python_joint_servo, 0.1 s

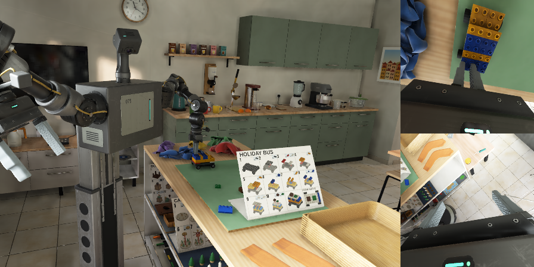R joints -6 122 1 67 -64 53 68, 456 -672 490, 49 27 -83, 40 -91 -6, 110. L joints 75 118 -108 132 -61 -15 -32, 119 559 107, 0 0 -100, 76 -65 0, 13. Torso joints 841. Base. Camera 975 -1013 702, -45 85 -26, 88 48 5
right.servo_j([-0.097, 2.125, 0.023, 1.171, -1.120, 0.933, 1.184])
right.gripper.move(0.110)
left.servo_j([1.312, 2.064, -1.884, 2.304, -1.070, -0.257, -0.554])
left.gripper.move(0.013)
torso.move(0.841)
base.move(0.000, 0.000, 0.000)

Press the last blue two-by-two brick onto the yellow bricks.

right.servo_j([-0.092, 2.120, 0.026, 1.181, -1.120, 0.923, 1.190])
left.servo_j([1.334, 2.054, -1.933, 2.283, -1.047, -0.272, -0.574])
left.gripper.move(0.012)
torso.move(0.842)
